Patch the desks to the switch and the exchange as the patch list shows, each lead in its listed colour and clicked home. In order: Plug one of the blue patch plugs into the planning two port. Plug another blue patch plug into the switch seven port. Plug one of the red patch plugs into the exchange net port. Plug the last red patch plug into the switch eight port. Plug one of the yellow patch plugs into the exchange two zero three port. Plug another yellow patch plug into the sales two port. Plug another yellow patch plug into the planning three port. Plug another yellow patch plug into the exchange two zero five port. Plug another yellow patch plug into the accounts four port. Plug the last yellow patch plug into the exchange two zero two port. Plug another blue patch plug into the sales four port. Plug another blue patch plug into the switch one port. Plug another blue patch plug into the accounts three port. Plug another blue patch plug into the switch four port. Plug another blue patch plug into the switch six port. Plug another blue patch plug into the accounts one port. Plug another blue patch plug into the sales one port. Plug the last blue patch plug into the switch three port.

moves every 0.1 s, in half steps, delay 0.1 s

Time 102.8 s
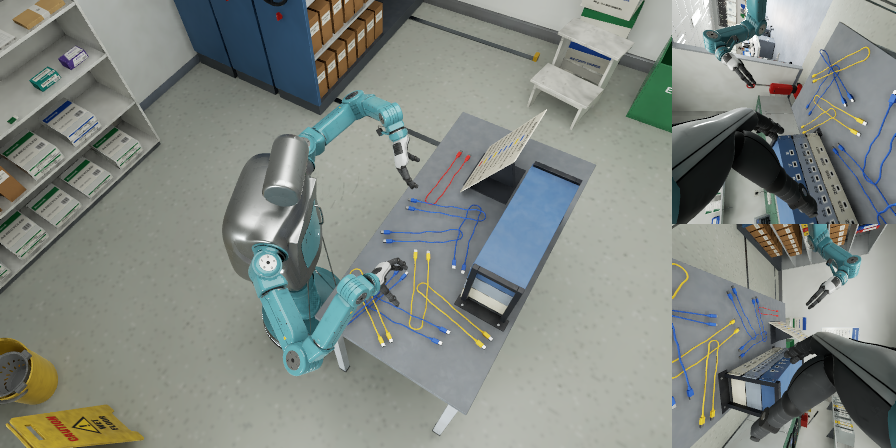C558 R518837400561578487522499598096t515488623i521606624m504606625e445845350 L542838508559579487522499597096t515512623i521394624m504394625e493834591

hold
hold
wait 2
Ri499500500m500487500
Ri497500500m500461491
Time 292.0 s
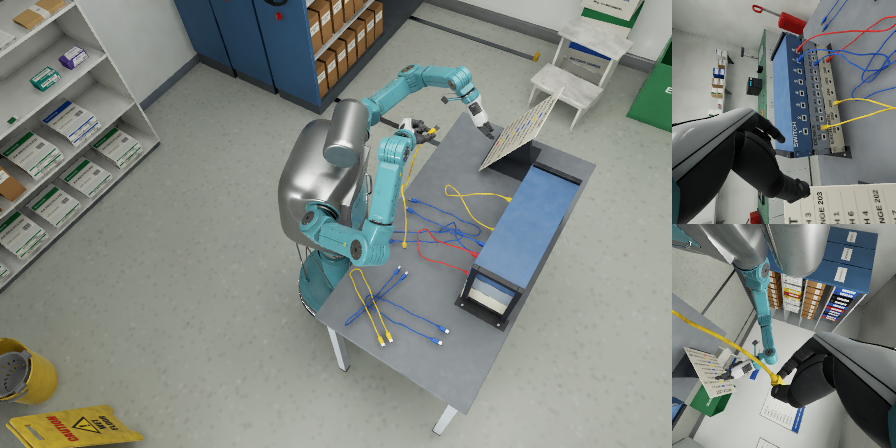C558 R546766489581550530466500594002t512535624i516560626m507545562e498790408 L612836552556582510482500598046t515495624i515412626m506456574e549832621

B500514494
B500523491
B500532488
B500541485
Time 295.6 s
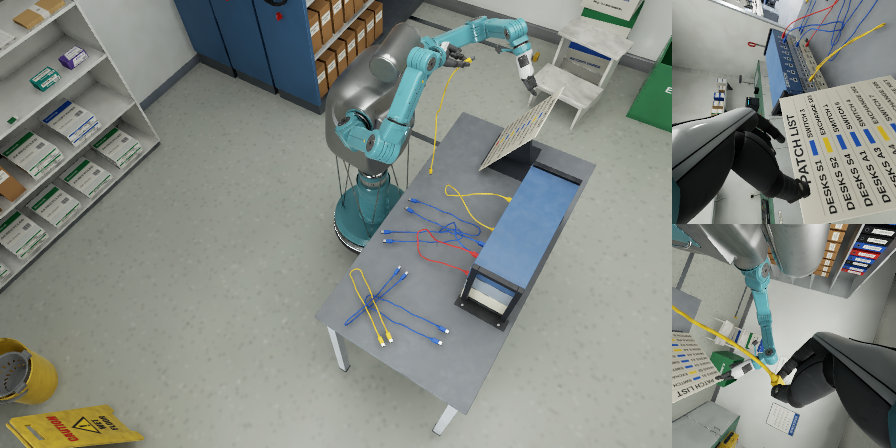C558 R583766563587550504495500600002t512535624i516560626m507545562e513790499 L664836604556582493512500599046t515495624i515412626m506456574e624832688

hold
hold
hold
hold
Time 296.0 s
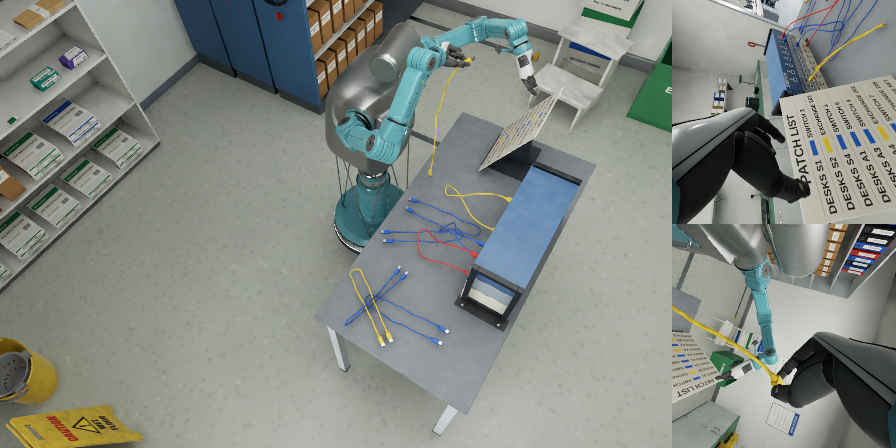C558 R583766563587550504495500600002t512535624i516560626m507545562e513790499 L664836604556582493512500599046t515495624i515412626m506456574e624832688

hold
hold
hold
hold
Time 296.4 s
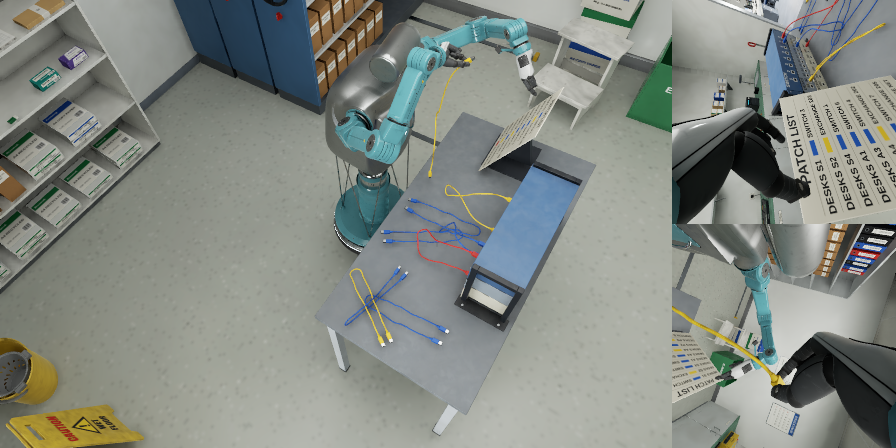C558 R583766563587550504495500600002t512535624i516560626m507545562e513790499 L664836604556582493512500599046t515495624i515412626m506456574e624832688

hold
hold
hold
hold
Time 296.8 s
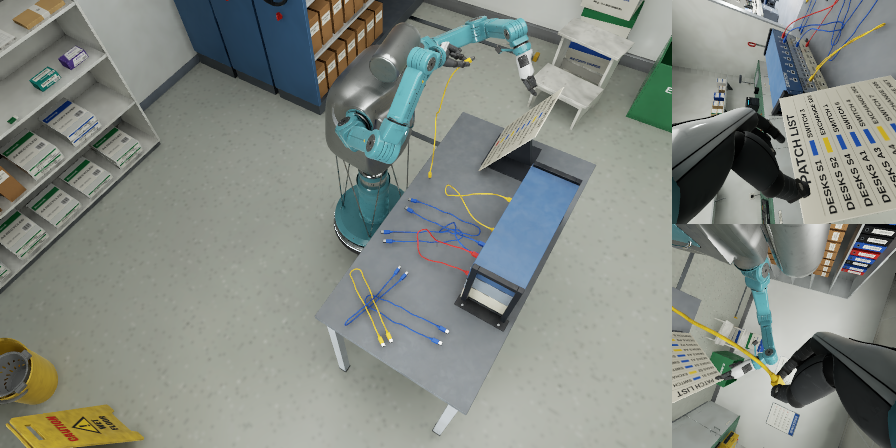C558 R583766563587550504495500600002t512535624i516560626m507545562e513790499 L664836604556582493512500599046t515495624i515412626m506456574e624832688

hold
hold
hold
hold
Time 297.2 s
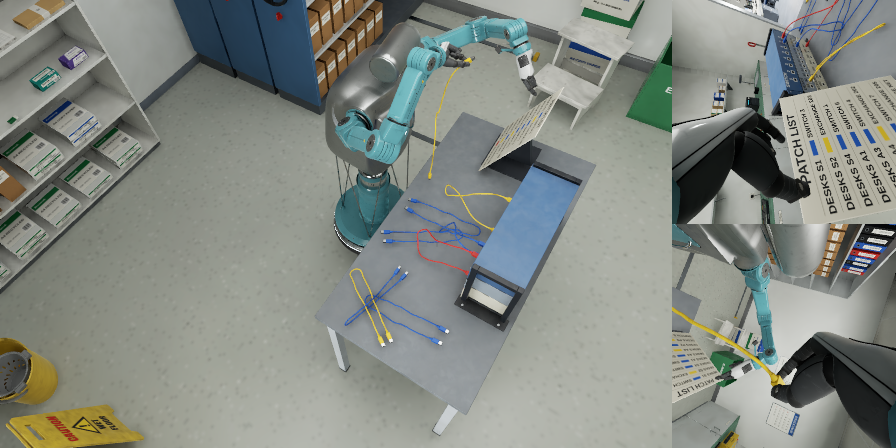C558 R583766563587550504495500600002t512535624i516560626m507545562e513790499 L664836604556582493512500599046t515495624i515412626m506456574e624832688

hold
hold
hold
hold
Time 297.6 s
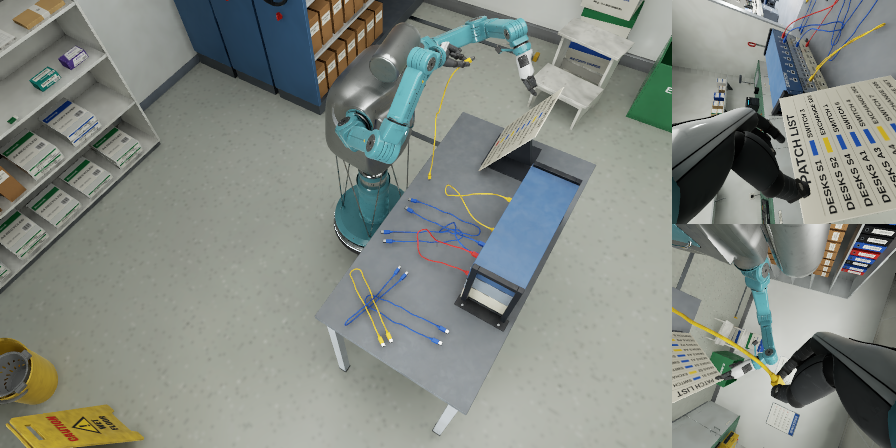C558 R583766563587550504495500600002t512535624i516560626m507545562e513790499 L664836604556582493512500599046t515495624i515412626m506456574e624832688

hold
hold
hold
hold
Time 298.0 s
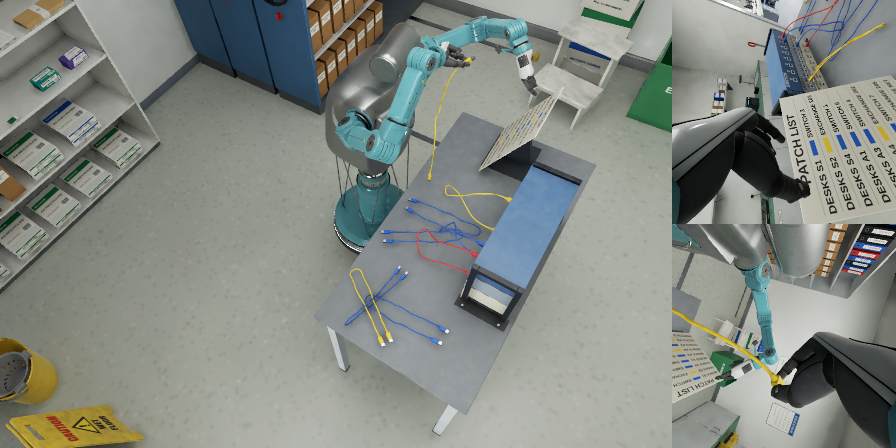C558 R583766563587550504495500600002t512535624i516560626m507545562e513790499 L664836604556582493512500599046t515495624i515412626m506456574e624832688

hold
hold
hold
hold
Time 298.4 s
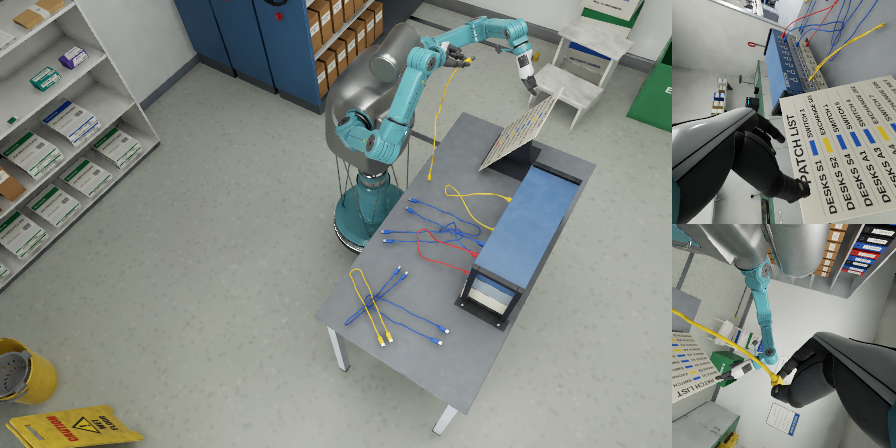C558 R583766563587550504495500600002t512535624i516560626m507545562e513790499 L664836604556582493512500599046t515495624i515412626m506456574e624832688

hold
hold
hold
hold
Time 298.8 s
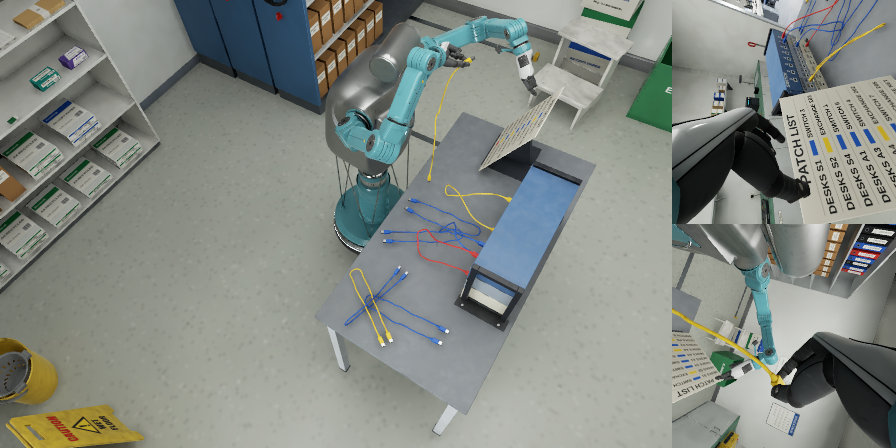C558 R583766563587550504495500600002t512535624i516560626m507545562e513790499 L664836604556582493512500599046t515495624i515412626m506456574e624832688

hold
hold
hold
hold
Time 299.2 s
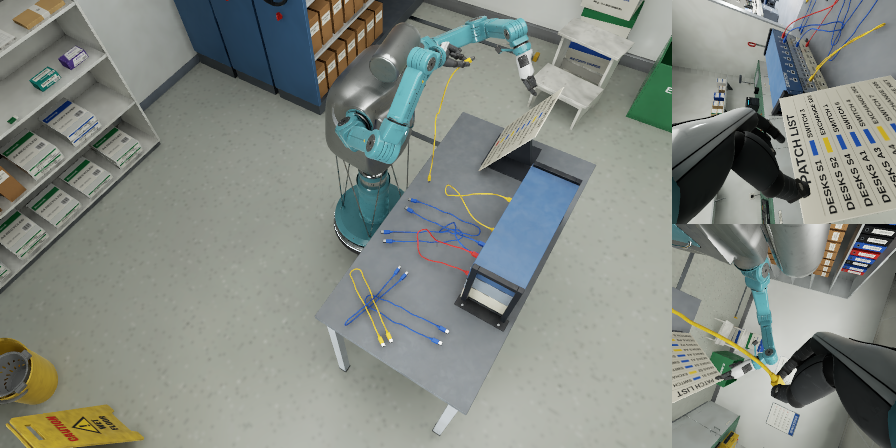C558 R583766563587550504495500600002t512535624i516560626m507545562e513790499 L664836604556582493512500599046t515495624i515412626m506456574e624832688

hold
hold
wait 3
R498516489
R494532478
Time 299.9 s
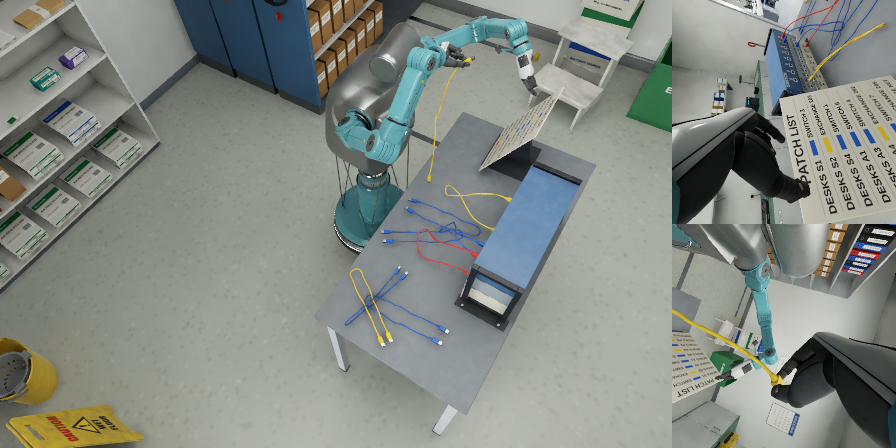C558 R583766563587550504495500600002t512535624i516560626m507545562e512791499 L664836604556582493512500599046t515495624i515412626m506456574e624832688

R493546467
R491554461
R487564452t503514496i503485494
R483572445t503516495i503482493e453558458
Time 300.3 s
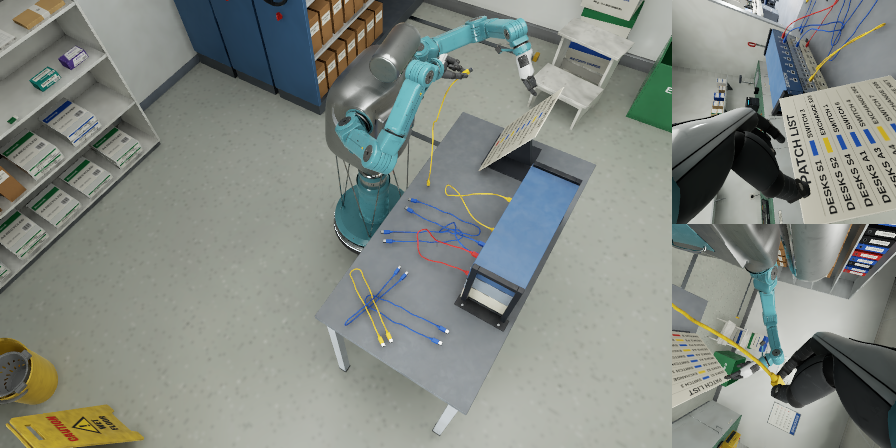C558 R581777555587550504495500600002t512535624i516560626m507545562e507801491 L664836604556582493512500599046t515495624i515412626m506456574e624832688

R476574438499504503500t504519493i504479491
R471574434500508504500t504523491i504478490
R467570431500510507500t504525490i504476489
R465568428501512509500t505527488i503473487
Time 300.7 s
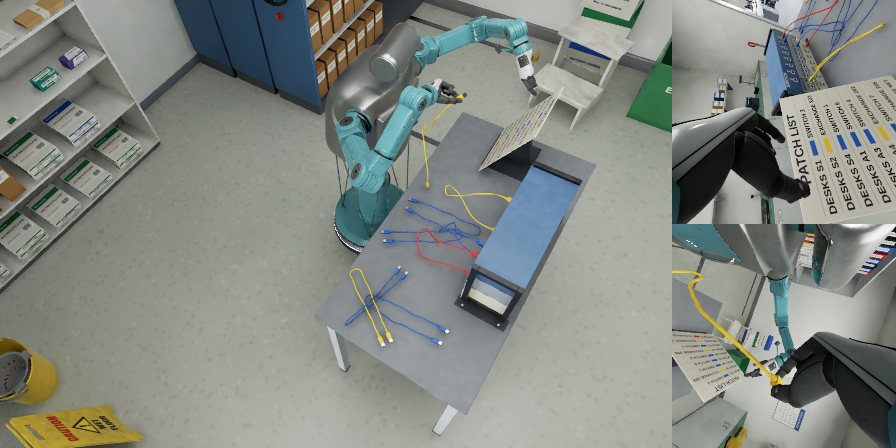C558 R575792542586551501499500600002t512535624i516559625m507545562e494814483 L664836604556582493512500599046t515495624i515412626m506456574e624832688

R462564425500514512500
R459562424500514512500e418538494
R458560427500516512500e416528502
R459558424500516512500
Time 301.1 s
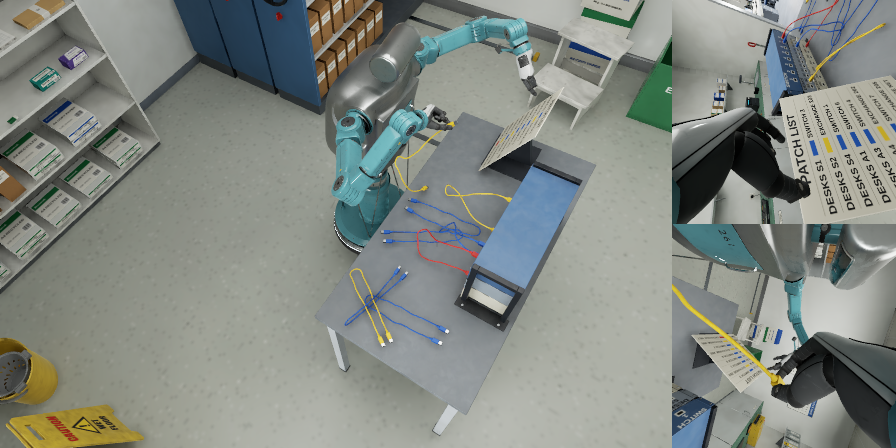C558 R567806526582557493509500600001t512536624i517559625m507545562e476822482 L664836604556582493512500599046t515495624i515412626m506456574e624832688

R461558423503516512500
R462558422503516512500
R463560424501516513500t505524491i503476489
R465562423501516513500t506525490i504474488
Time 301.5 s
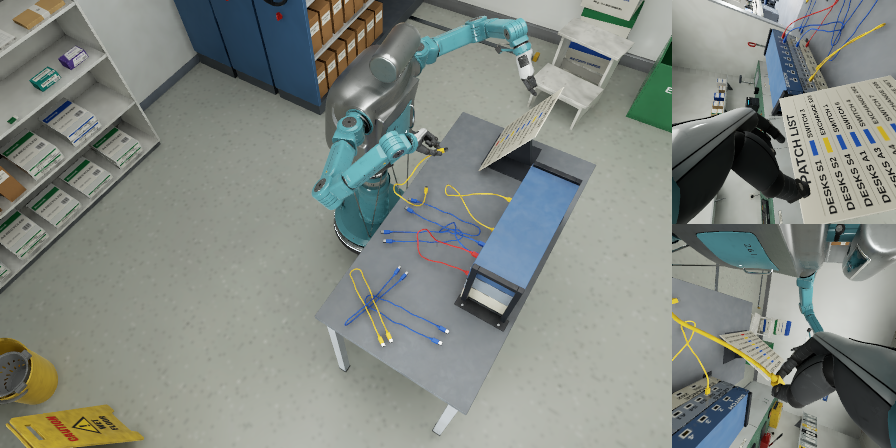C558 R558819509576563484521500598001t512536624i517559625m507545562e461828485 L664836604556582493512500599046t515495624i515412626m506456574e624832688

R470564423503516512500t506524491i503476489
R472566424504516511500t506525490i503475488
R475568424504516511500t506523491i504477490
R479570427503516512500t505522492i503479491
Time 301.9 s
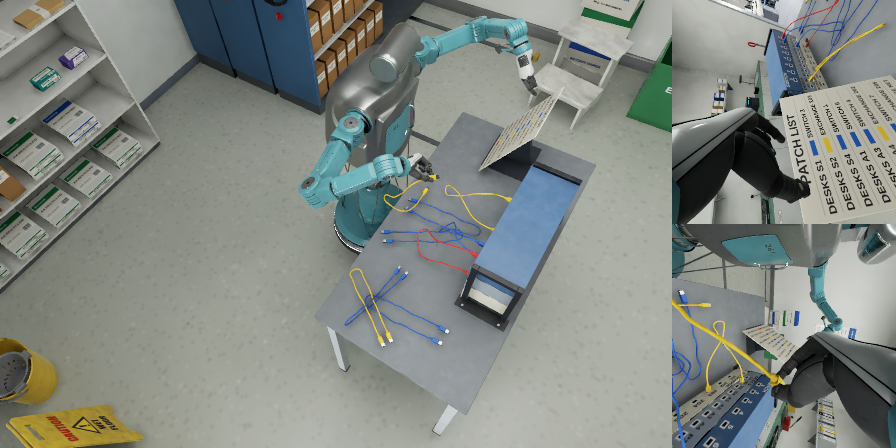C558 R552833493568570478532499595002t512535624i516558625m507545562e451830489 L664836604556582493512500599046t515495624i515412626m506456574e624832688

R484574428503516512500t505519493i503481492
R490576430503516510500t505521492i504480491
R495580431503516510500t504520493i503481492
R503584436503516510500t504521492i503480491
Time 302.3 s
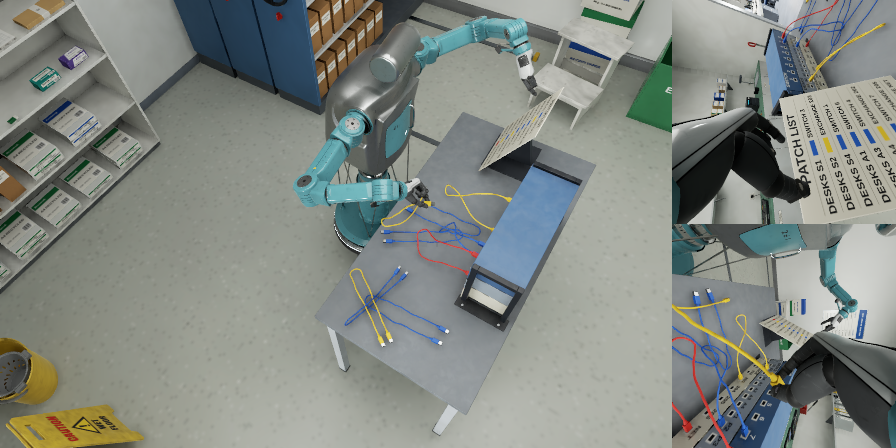C558 R548849477560576473542499591002t513535624i517559625m507545562e449831491 L664836604556582493512500599046t515495624i515412626m506456574e624832688

R512586445502516508500t504518494i502482493
R520590451501516506500t504521492i504480492
R534592462502512503500t504524490i504477490
R544592472502510503500t504527489i504475488
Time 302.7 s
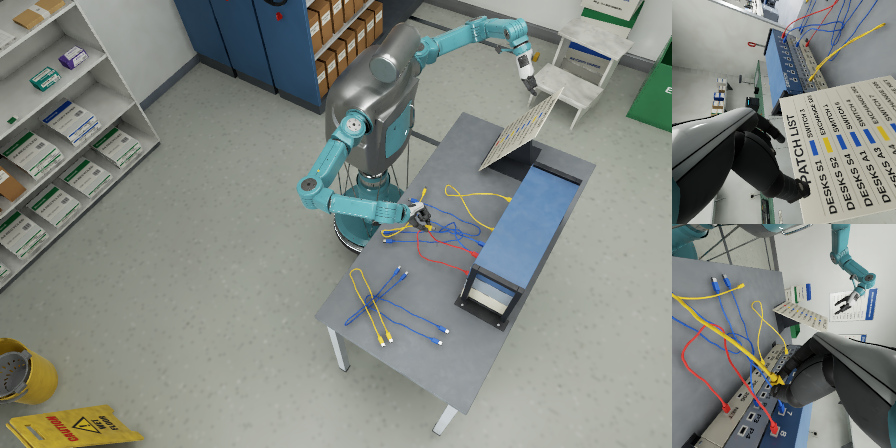C558 R551868465552579468552500585002t513535624i518559625m507545562e454835488 L664836604556582493512500599046t515495624i515412626m506456574e624832688

R555588483501510502500t505527488i502473487e545522481
R562582487498508501500e552524482
R571570487497504499500t508526489
R574564485499502498500
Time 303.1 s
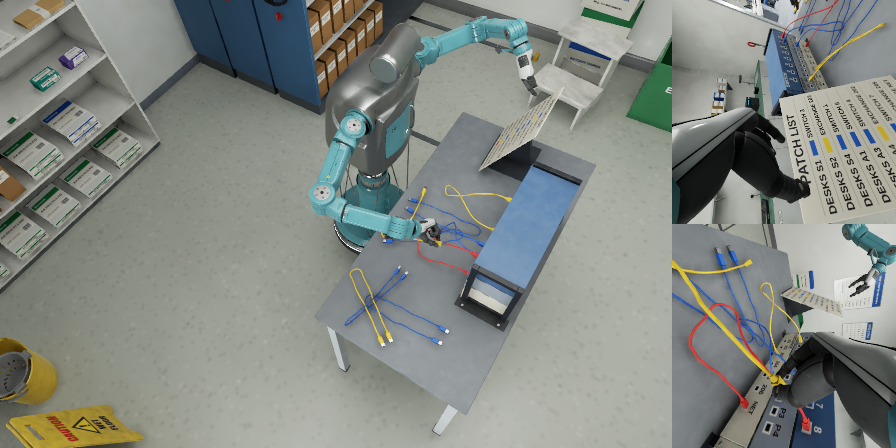C558 R563887461549580466557500582001t511536624i517559625m507545562e466841484 L664836604556582494512500599046t515495624i515412626m506456574e624832688

R572548481
R568534477t506528488
R559520475
R551512473
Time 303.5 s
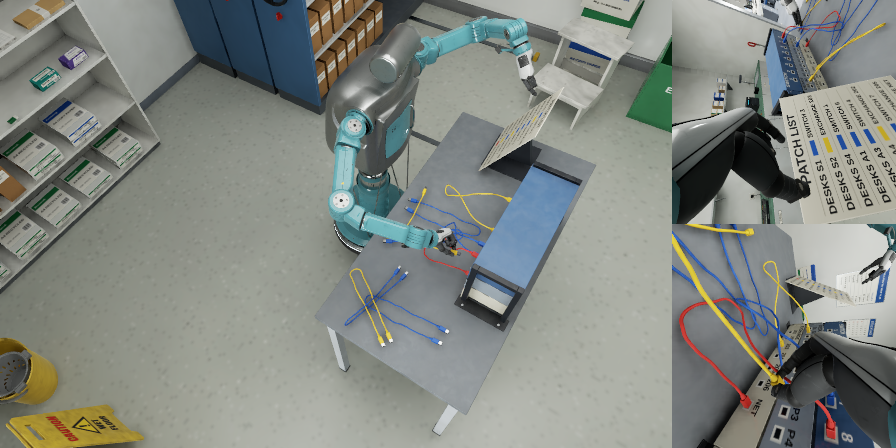C558 R578896457550580466557500582001t512536624i517559625m507545562e481847482 L664836604556582494511500599046t515495624i515412626m506456574e624832688

R543506475t506525490i503476489
R534502478t505517494i502483493
R518500487t505513496i501487495
hold
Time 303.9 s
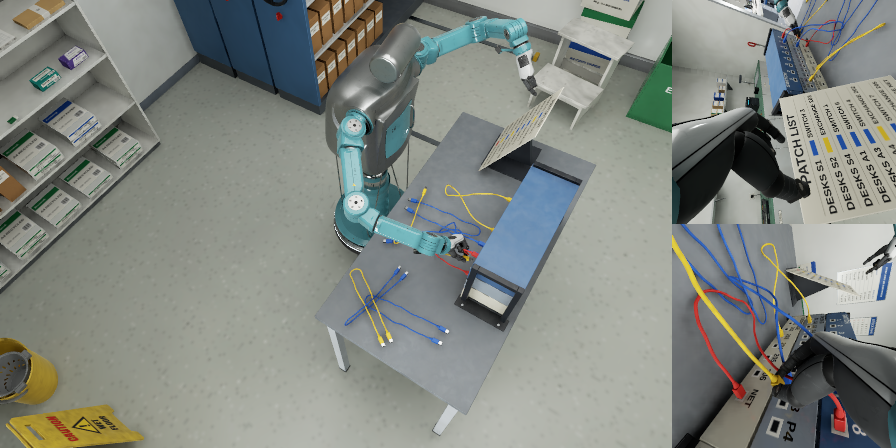C558 R586898452550580466557500582001t512536624i517559625m507545562e491849482 L664836604556582494511500599046t515495624i515412626m506456574e624832688

hold
Ri501487496
hold
hold
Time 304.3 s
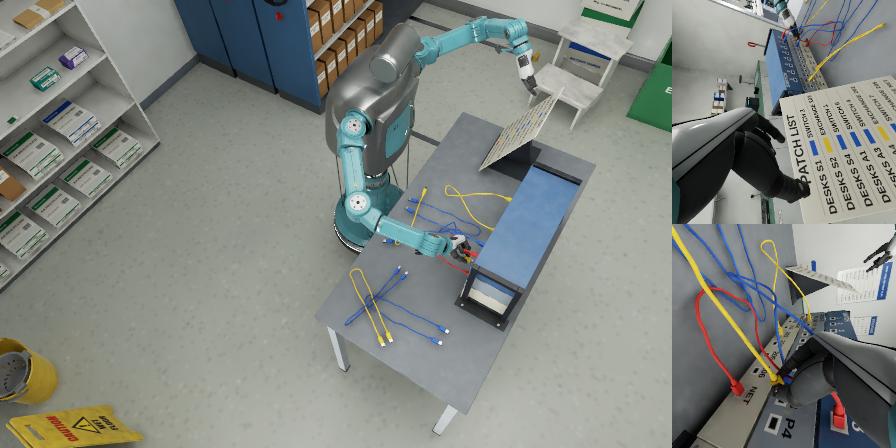C558 R586897452550579465557500582002t514535624i516560625m507545562e490849482 L664836604556582493512500599046t515495624i515412626m506456574e624832688

hold
R499502498
hold
hold
